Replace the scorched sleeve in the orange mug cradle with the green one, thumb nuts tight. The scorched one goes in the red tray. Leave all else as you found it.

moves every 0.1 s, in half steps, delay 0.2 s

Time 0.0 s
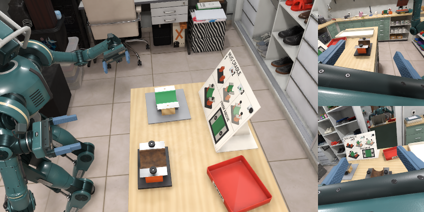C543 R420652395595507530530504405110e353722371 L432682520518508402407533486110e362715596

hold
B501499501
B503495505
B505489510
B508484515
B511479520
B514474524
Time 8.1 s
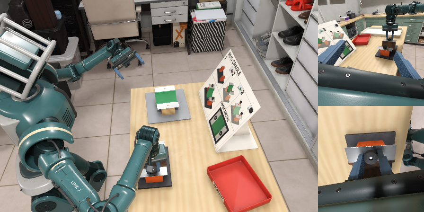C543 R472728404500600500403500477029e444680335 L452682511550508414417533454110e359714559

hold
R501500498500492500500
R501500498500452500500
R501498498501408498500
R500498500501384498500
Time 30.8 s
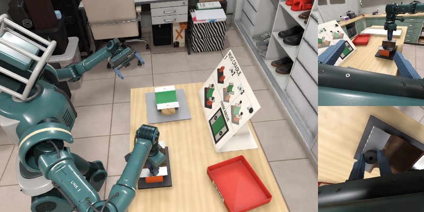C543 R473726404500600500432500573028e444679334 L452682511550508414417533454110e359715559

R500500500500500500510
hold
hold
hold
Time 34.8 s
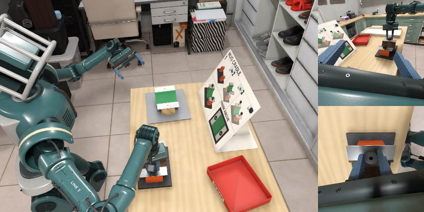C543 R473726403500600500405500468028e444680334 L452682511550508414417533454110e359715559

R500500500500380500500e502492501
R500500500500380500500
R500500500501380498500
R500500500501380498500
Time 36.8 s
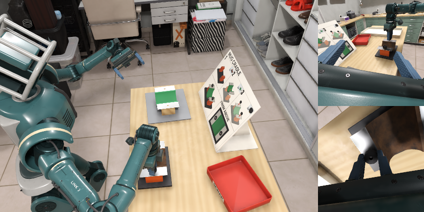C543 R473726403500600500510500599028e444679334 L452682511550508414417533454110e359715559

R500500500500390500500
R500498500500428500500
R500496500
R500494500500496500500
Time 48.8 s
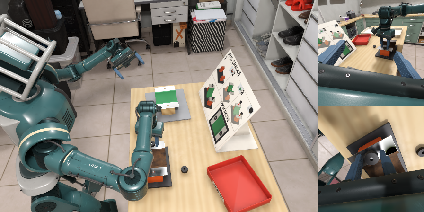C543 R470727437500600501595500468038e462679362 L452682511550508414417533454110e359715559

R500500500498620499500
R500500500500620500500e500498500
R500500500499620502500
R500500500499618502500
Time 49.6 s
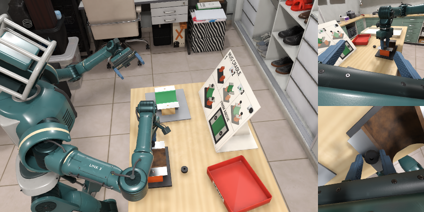C543 R470728437500600500454500411038e462681362 L452682511550508414417533454110e359715559

R500500500500546500500
hold
hold
R500500500500500500500
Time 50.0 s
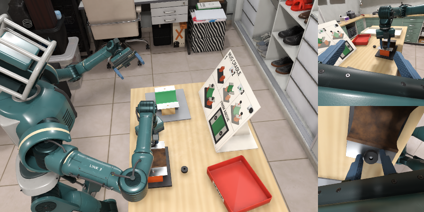C543 R470727437500600500415500447038e462682362 L452682511550508414417533454110e359715559

hold
hold
R500500500500500500462
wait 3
R500500500500474500500e501492503
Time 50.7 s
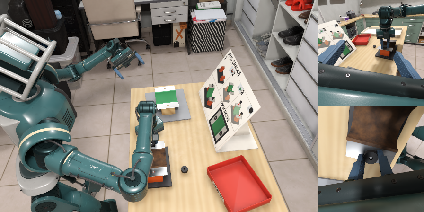C543 R470727437500600501415500447029e462682362 L452682511550508414417533454110e359715559

R500500500500428500500
R500500500500394500500
R500500500501382498500
R502500501501382498500
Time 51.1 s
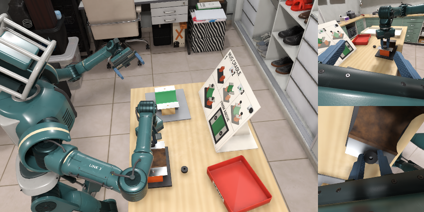C543 R470727436500600500429500429029e462681362 L452682511550508414417533455110e359714559

R502500501501382498500
R501500503501380498500
R501500503503380499500e500492496
R501500503503380499500
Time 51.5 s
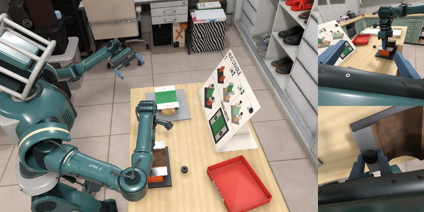C543 R470727436499600500508500400029e462680362 L452682511550508414417533455110e359714559

R501500503503380499500
R500500504503382499500
R500500504504380500500
R500500504504380500500
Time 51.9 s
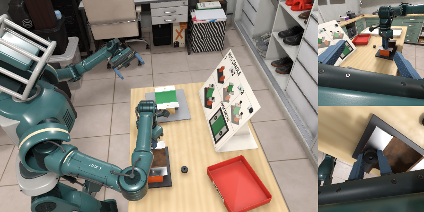C543 R470727436500600499580500441029e462679362 L452682511550508414417533454110e360715559

R500500504502378501500
R499500506502380501500e501490498
R497500505502382501500
R497500505502380501500
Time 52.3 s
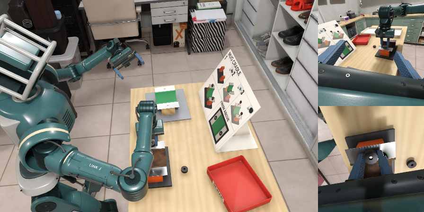C543 R471727436500600499597500523029e462680362 L452682511550508414417533455110e359715559

R497500505502380501500
R497500505502380501500
R495500504502380501500
R496500503502380501500
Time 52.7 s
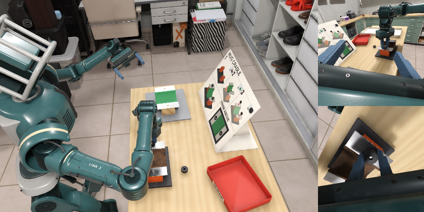C543 R471727436500600499546500589029e462678362 L452682511550508414417533454110e359715559

R496500503502380501500
R496500503502380501500
R496500503502382501500e500494500
R496500503502406501500
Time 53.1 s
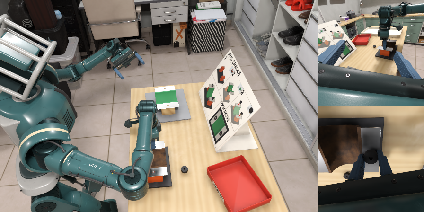C543 R471727436501600500461501592029e462679362 L452682511550508414417533454110e359715559

R497500501502450501500
hold
hold
hold
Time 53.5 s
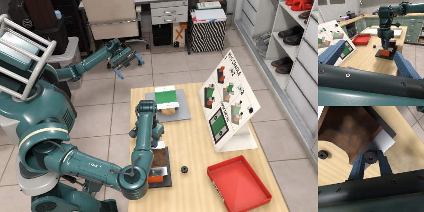C543 R471727436501600500414501551029e462678362 L452682511550508414417533454110e359715559

R497500501501500503510
R497500501501500503509
hold
hold
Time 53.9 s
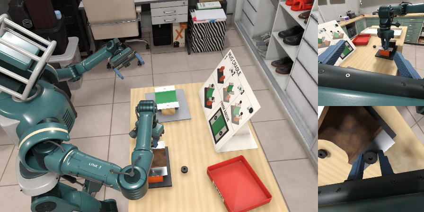C543 R470727437500600500414500550036e462678362 L452682511550508414417533454110e359715559

R500500500500528500500
R500500500500572500500
R500500500500606500500
R500500500500618500500
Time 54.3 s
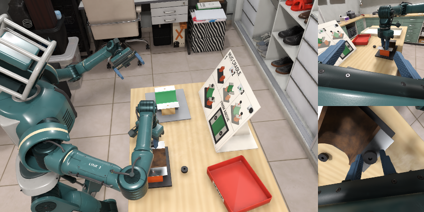C543 R470727437500600500422500562038e462678362 L452682511550508414417533454110e359715559

R500500500499620502500
R500500500499618502500e501496503
R500500500500620500500
R500500500500620500500
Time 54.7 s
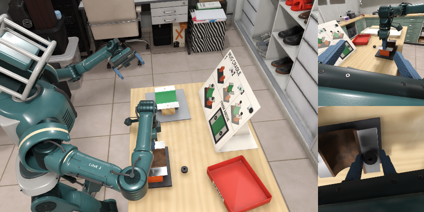C543 R470727437499600500494500600038e462679362 L452682511550508414417533454110e359715559

R500500500499618502500
R501500498499620502500
R500500500500620500500
R500500500500620500500
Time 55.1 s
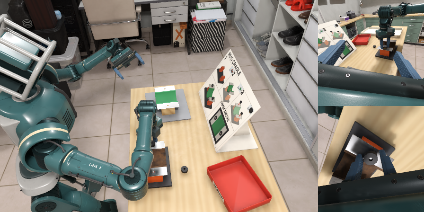C543 R470727437499600500572500570038e462679362 L452682511550508414417533454110e359715559

R500500500499620502500e501496503
R500500500499620502500
R500500500498620499500
R500500500498618499500
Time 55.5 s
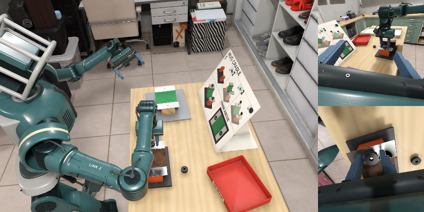C543 R470727437499600500599501490038e462679362 L452682511550508414417533454110e359715559

R500500500500620500500
R500500500500620500500
R500500500499618502500
R500500500499618502500e501498503
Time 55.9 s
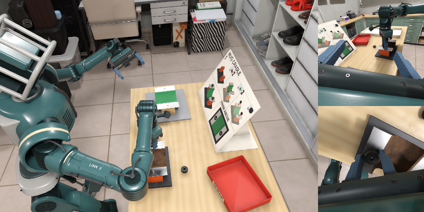C543 R470727437500600500556500417038e462680362 L452682511550508414417533454110e359715559

R500500500500620500500
R500500500500620500500
R500502500499618502500
R500500500499620502500
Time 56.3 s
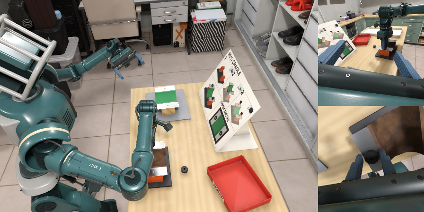C543 R470727437500600500474500403038e462680362 L452682511550508414417533454110e359715559

R500500500500594500500
R500500500500546500500
R500500500500512500500
hold
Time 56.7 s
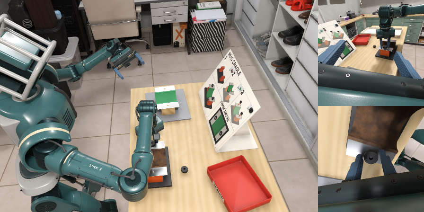C543 R470727437500600500416500446038e462681362 L452682511550508414417533454110e359715559

hold
R500500500500500500462
hold
hold
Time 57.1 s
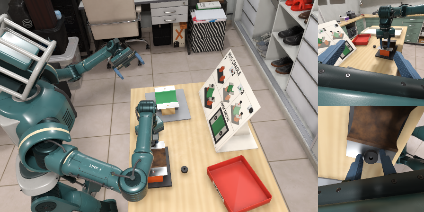C543 R470727437500600500415500447038e462681362 L452682511550508414417533454110e359715559

hold
hold
hold
R500500500500474500500
R500500500500428500500e501488498
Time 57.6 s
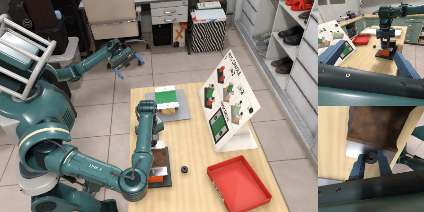C543 R470727437500600500415500447028e462681362 L452682511550508414417533454110e359715559

R500500500500394500500
R502500501501382498500
R502500501501380498500
R502500501501380498500
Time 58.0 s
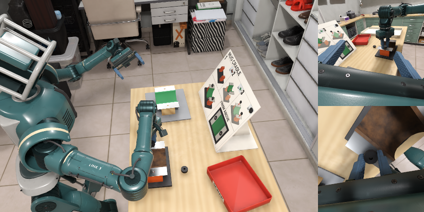C543 R470727436499600500455500411028e462680362 L452682511550508414417533454110e359715559

R501500503503382499500
R501500503503380499500
R501500503503380499500
R503500504503382499500
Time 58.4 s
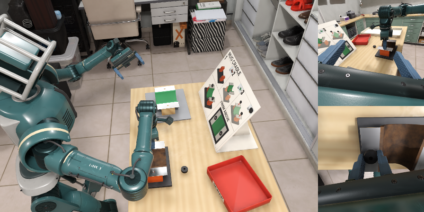C543 R470727436499600499539500408028e462680362 L452682511550508414417533455110e359715559

R502500505503380499500e500492496
R500500504503380499500
R500500504504382500500
R499500506504382502500
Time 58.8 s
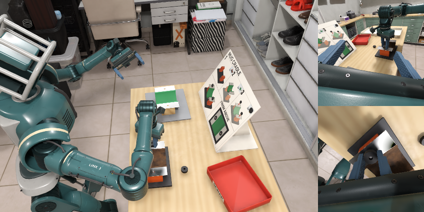C543 R470727436500600499595500470028e462679362 L452682511550508414417533455110e359715559

R499500506502380501500
R497500505502380501500
R497500505502380501500
R498500504502380501500e500496500
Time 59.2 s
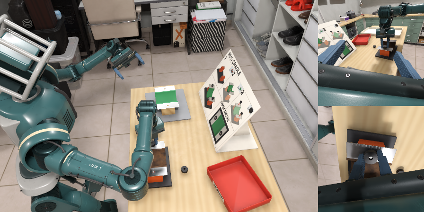C543 R471727436500600499585500553028e462679362 L452682511550508414417533455110e360715559

R498500504502380501500
R498500504503380499500
R498500504502380501500
R498500504502380501500
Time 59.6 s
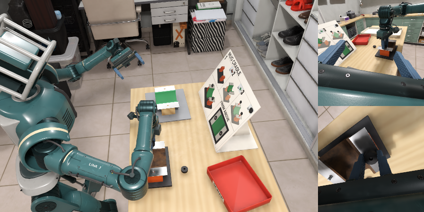C543 R471727436500600500515500599027e462678362 L452682511550508414417533455110e359714559

R498500504503382499500
R498500504503380499500e500494500
R498500504502406501500
R498500504502452501500
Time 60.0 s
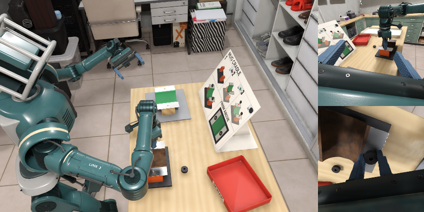C543 R471727436500600500434500575027e462679362 L452682511550508414417533454110e359715559

hold
hold
hold
R498500504502502501511
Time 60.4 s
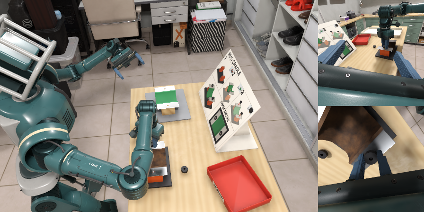C543 R471727436500600499414500551027e462678362 L452682511550508414417533455110e359715559

hold
hold
hold
R501500498500526500500
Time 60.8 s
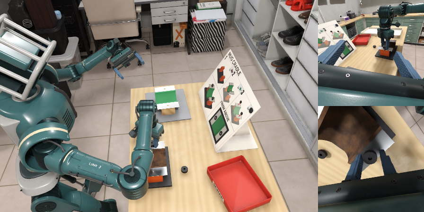C543 R470727437500600500414500551038e462678362 L452682511550508414417533454110e359715559

R500500500500572500500
R500500500500604500500
R500500500500618500500
R500500500499620502500
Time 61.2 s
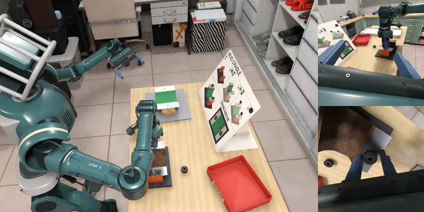C543 R470727437500600500435500576038e462678362 L452682511550508414417533454110e359715559

R500500500499620502500e501496503
R500500500500620500500
R500500500500620500500
R500500500500618500500
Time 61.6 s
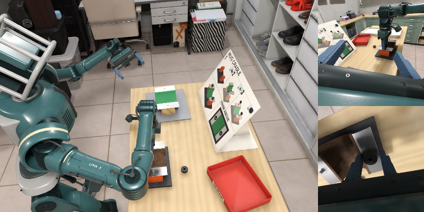C543 R470727437500600500516500599038e462678362 L452682511550508414417533454110e359715559

R500500500499620502500
R500500500499618502500
R500500500500618500500e500498500
R500500500500618500500
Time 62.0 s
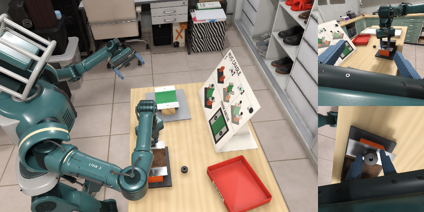C543 R470727437499600500586500552038e462679362 L452682511550508414417533454110e359715559

R500500500500620500500
R500500500499618502500
R500500500499618502500
R500500500500620500500
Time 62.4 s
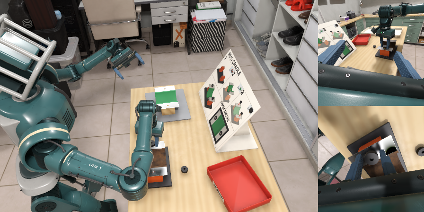C543 R470727437500600500595500469038e462679362 L452682511550508414417533454110e359715559

R500500500498620499500e501496503
R500500500499618502500
R500500500499618502500
R500500500499618502500
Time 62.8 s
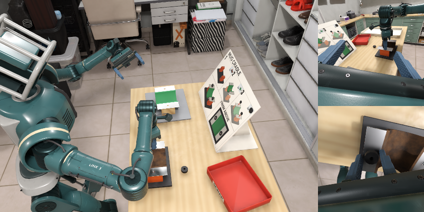C543 R470727437500600500537500407038e462680362 L452682511550508414417533455110e359715559

R500500500500620500500
R500500500500620500500
R500500500499618502500e501498503
R500500500499594502500
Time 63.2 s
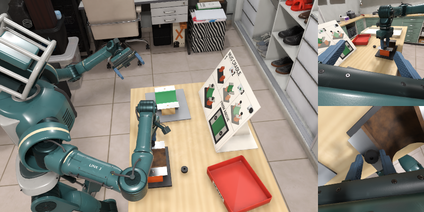C543 R470727437500600501454501411038e462680362 L452682511550508414417533454110e359714559

R500500500500548500500
hold
hold
hold
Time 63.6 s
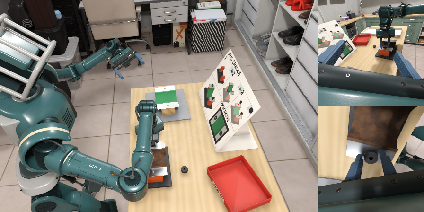C543 R470727437500600501415500447038e462680362 L452682511550508414417533454110e359715559

R500500500500498500462
hold
hold
hold
R500500500500476500500
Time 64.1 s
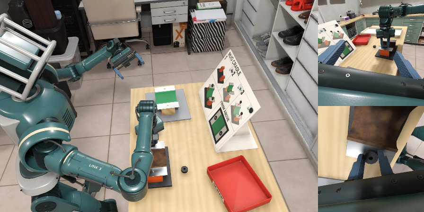C543 R470727437500600501415500447030e462680362 L452682511550508414417533454110e359715559

R500500500500430500500
R500500500500394500500
R500500500501382498500
R502500501501380498500
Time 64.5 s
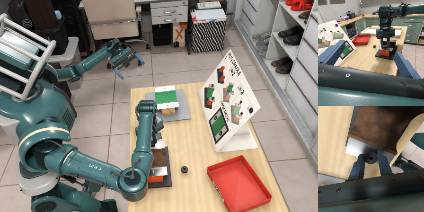C543 R470727437500600501429500429029e462680362 L452682511550508414417533454110e359715559

R502500501501380498500e501494503
R501500503501380498500
R501500503503380499500
R501500503503382499500
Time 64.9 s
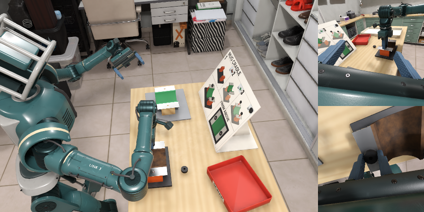C543 R470727436499600500507500400029e462680362 L452682511550508414417533455110e359714559

R503500504503380499500
R502500505503380499500
R500500504503380499500e500492496
R500500504503380499500
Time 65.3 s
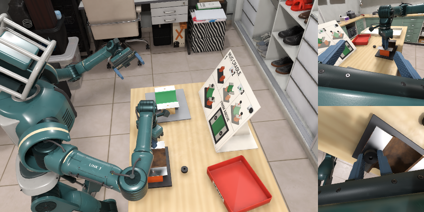C543 R470727436499600499581500441029e462680362 L452682511550508414417533455110e359714559

R499500506504382500500
R499500506504382500500
R499500506502380501500
R497500505502380501500
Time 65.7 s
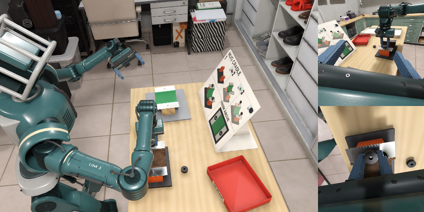C543 R471727436500600499597500523029e462679362 L452682511550508414417533455110e359715559

R497500505503380499500
R497500505502378501500e501494503
R495500504502380501500
R495500504502382501500
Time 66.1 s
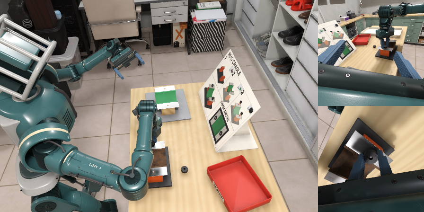C543 R471727436500600499546500589029e462679362 L452682511550508414417533455110e359715559

R496500503502378501500
R496500503502380501500
R496500503502380501500
R496500503502406501500
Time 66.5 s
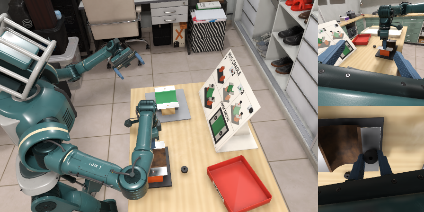C543 R471727436500600500462501593029e462678362 L452682511550508414417533454110e359714559

R497500501502452501500
hold
hold
R497500501501500503510
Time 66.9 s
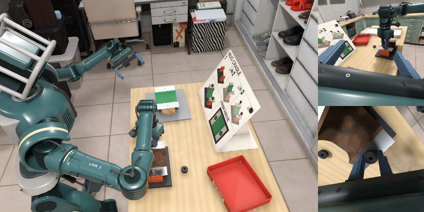C543 R471727437501600500414501551029e462678362 L452682511550508414417533454110e359714559

hold
hold
hold
R500500500500510500500
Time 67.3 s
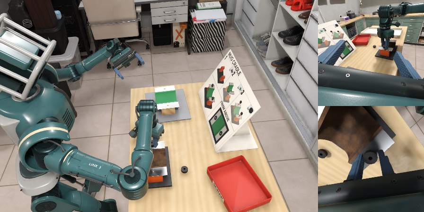C543 R470727437500600500414500550038e462678362 L452682511550508414417533454110e359714559

R500500500500548500500
R500500500500592500500e500496500
R501500498500614500500
R500498500500620500500
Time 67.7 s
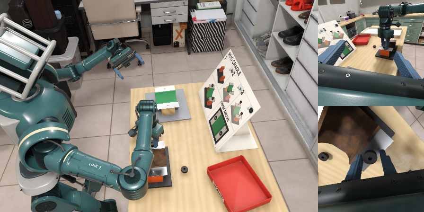C543 R470727437500600500422500562039e462678362 L452682511550508414417533454110e359714559

R500500500499618502500
R500500500499620502500
R500500500499620502500e501498503
R500500500500620500500
